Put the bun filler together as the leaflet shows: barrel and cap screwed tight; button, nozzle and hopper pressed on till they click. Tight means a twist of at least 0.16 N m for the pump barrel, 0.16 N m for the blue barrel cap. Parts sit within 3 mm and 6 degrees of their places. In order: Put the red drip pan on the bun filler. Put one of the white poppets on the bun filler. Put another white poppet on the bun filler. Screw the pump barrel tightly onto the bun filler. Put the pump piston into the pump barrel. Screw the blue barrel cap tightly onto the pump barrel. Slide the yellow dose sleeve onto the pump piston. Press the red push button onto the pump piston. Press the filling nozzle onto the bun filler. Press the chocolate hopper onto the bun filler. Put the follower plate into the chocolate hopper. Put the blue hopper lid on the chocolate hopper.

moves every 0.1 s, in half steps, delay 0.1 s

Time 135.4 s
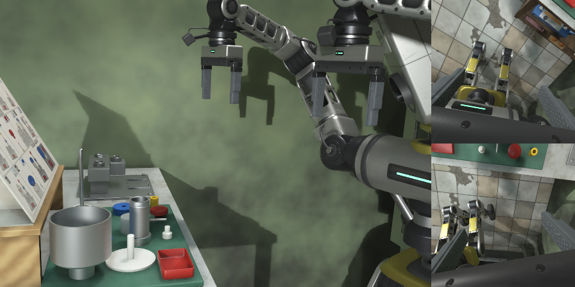C511 R505524510500600500445500584110e561495548 L559524439500600500445500584110e613486394

hold
R500496500 L500496500
R500486500e500488500 L500488500e500488500
R500474500e500472500 L500474500e500472500
R500464500e500462500 L500464500e500462500
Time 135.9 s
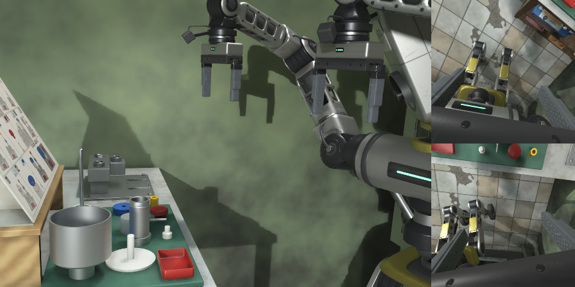C511 R505522510500600500445500584110e561494548 L559522439500600500445500584110e613485395

R500500500e500498503 L500500500e499496498
Re500518500 Le500518500
hold
hold
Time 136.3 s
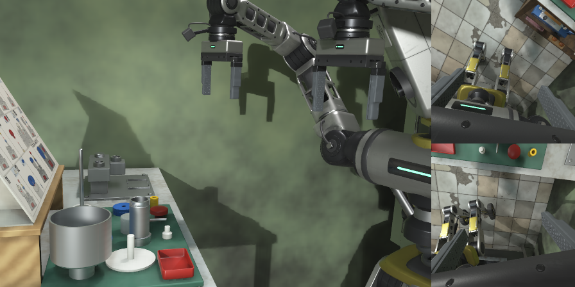C511 R505521511500600500445500584110e561493548 L558521439500600500445500584110e613484394

hold
hold
B500500498
B500500491
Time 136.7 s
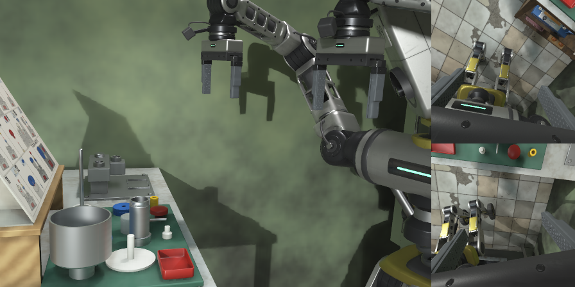C511 R505521511500600500445500584110e561492548 L558521439500600500445500584110e613484395

B500500483
B500500474
R501500502 B500500466
B500500458
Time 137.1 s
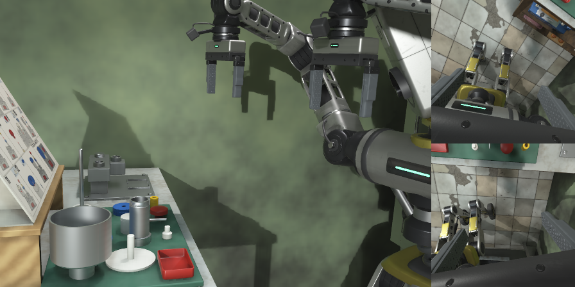C511 R508521518500600500450500587110e565492551 L557521443500600500451499587110e610484395

B500500451
B500500444
R501500502 L500500503 B500500438
B500500433
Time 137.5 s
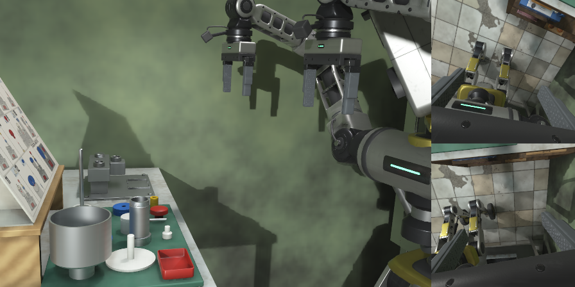C511 R518521535500600500465500594110e578493558 L554521454500600500465500594110e599484398

B500500429
B500500426
B500500423
B500500420
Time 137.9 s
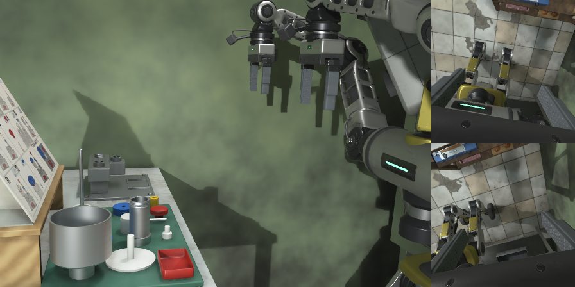C511 R536521557500600500486500599110e600493566 L554521470500600500487500599110e585484405

B500500419
B500500419
B500500420
B500500422
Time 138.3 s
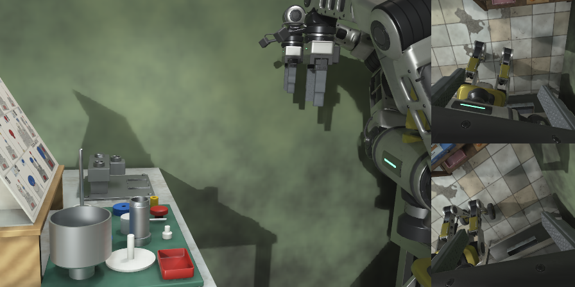C511 R562521576500600500512500599110e625493569 L557521487500600500512500599110e572484416

B500500425
B500500429
B500500433
B500500438
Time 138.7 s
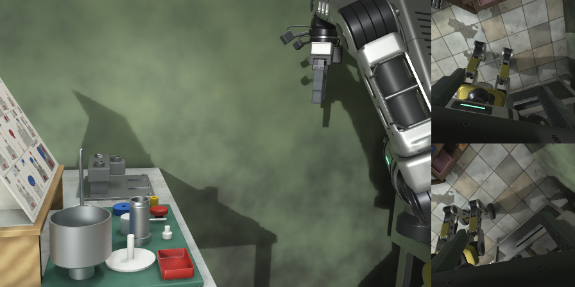C511 R589521587500600500534500594110e649493566 L564521501500600500534500594110e562484430

B500500444
B500500451
L499500498 B500500458
R498500501 B500500465
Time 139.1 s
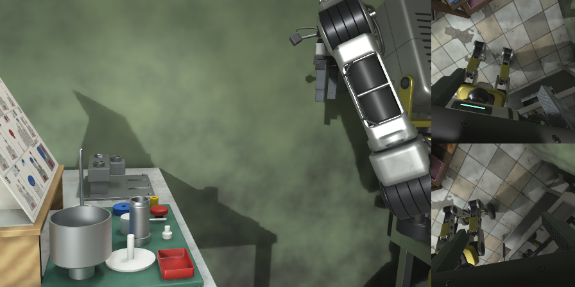C511 R609521591500600500549500587110e667493559 L571521511500600500549500587110e557484441

B500500473
B500500482
R497500500 L499500498 B500500491
B503500498
